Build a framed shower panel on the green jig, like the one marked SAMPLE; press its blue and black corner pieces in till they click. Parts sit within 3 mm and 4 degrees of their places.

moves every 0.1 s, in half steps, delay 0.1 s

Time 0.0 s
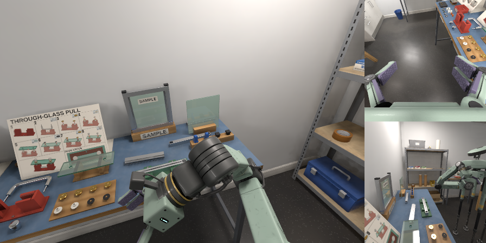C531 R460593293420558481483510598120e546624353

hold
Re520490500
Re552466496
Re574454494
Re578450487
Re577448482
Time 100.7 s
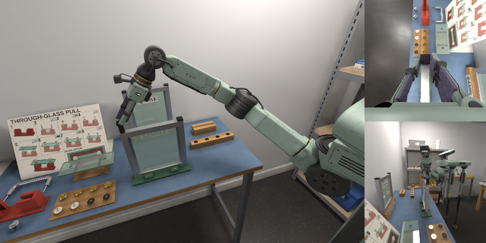C531 R439576382442580484473500596023e550576398

R500512500
R500512500
R500512500
R500512500
R500510500
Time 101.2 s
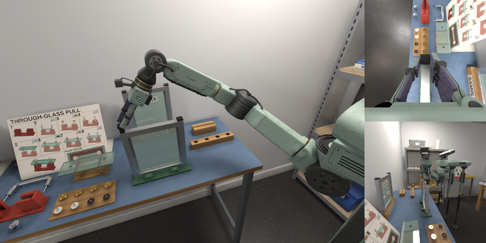C531 R439579382442580484473500596023e551578400

R500512500
R500512500
R500512500
R500512500
R500512500
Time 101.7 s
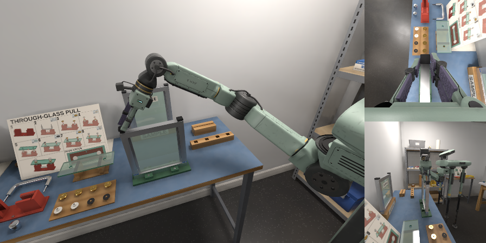C531 R439582382442580484473500596023e552580402

R500510500
R500512500
R500512500
R498512500
R496516499500500500500
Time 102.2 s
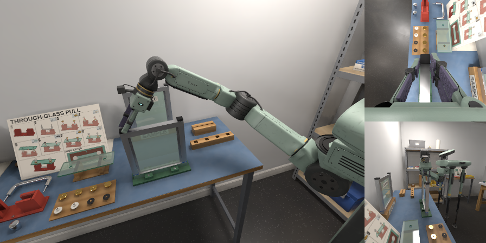C531 R439584382441579484473500596023e552581403

R496522499
R496526501
R494530501
R498504502500500500500
R498504502501500496500
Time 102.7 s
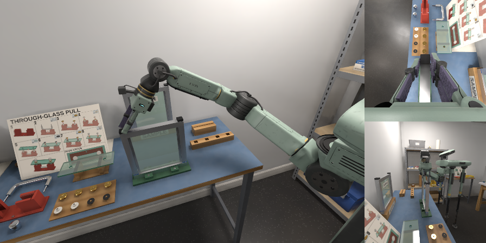C531 R440584382440578484473499596023e553582405

hold
hold
hold
hold
R500502502
R500502502500500498517
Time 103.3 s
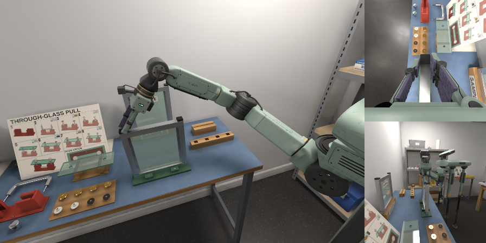C531 R439584382441579484473499596023e553581404

R500500500
hold
R500502500
hold
hold
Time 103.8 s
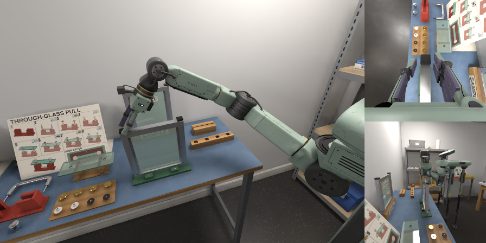C531 R439584382441579484473499596041e553581403

hold
hold
R510474502
R522448502500500500530
R537436489e509476494
R550438473e512486502
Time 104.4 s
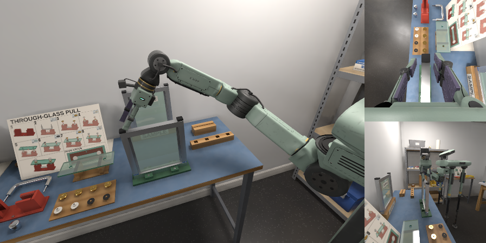C531 R444575382441579484473499596044e554577402

R556440464e512488502
R561436461e510484500
R556442464e511480496
R547452470
R535466478498500498500
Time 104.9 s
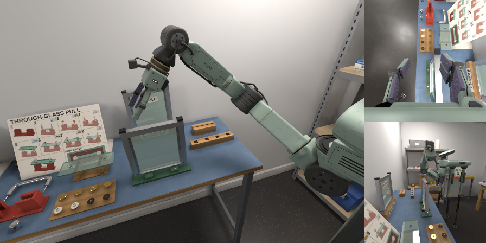C531 R457561373441579484473499596071e557574403

R526474483
R514488491
R505496497
hold
hold
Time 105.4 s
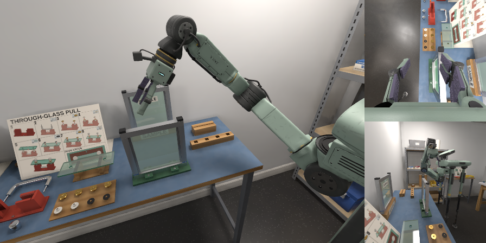C531 R462557370442580484473500596071e559571402

hold
hold
hold
hold
hold
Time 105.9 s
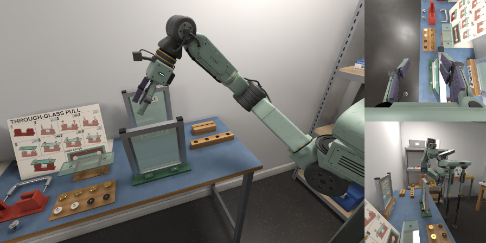C531 R462557370442580484473500596071e559571402

done
